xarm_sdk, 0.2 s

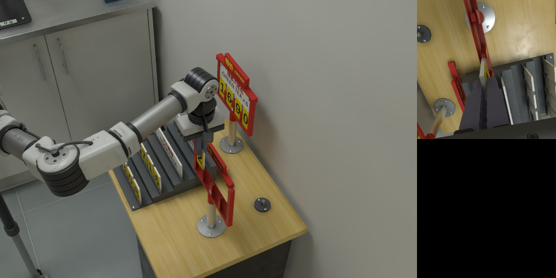R 775 -108 253, 0 0 -100, -96 -27 0, 4. Camera 623 -1024 1288, 13 67 -73, 99 -17 1
arm.set_servo_cartesian([775.3, -108.0, 252.7, 179.9, -0.2, -74.6])
arm.set_gripper_position(29)

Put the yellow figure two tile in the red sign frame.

arm.set_servo_cartesian([775.3, -108.0, 228.7, 179.9, -0.2, -74.6])
arm.set_gripper_position(0)
